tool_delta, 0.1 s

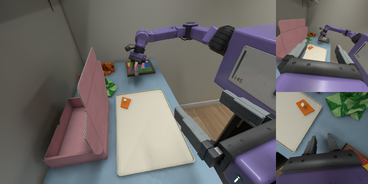R -49 419 686, -29 89 -36, -78 0 62, 38. L 116 182 163, -31 8 95, 95 -5 32, 94. Base. Camera 516, -4 65 76, 100 6 0

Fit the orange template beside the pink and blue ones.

R533486518510501479500 L500500500 B500500500
